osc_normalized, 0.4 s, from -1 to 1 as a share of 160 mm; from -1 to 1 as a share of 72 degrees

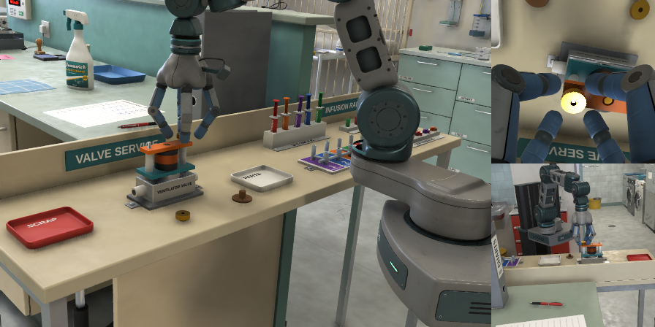R 553 -205 136, 0 0 -100, 98 19 0, 42, tips 0 -30 157, 30 0 157, 0 30 157, -31 0 157. Base. Camera 437 852 439, -1 -94 -33, -100 -1 6

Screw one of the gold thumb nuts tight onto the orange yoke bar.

[0.000, -0.001, -0.002, 0.001, -0.001, 0.714, 0.48, 0.000, 0.000, 0.000, 0.000, 0.000, 0.000, 0.000, 0.000, 0.000, 0.000, 0.000, 0.000, 0.000, 0.000, 0.000]
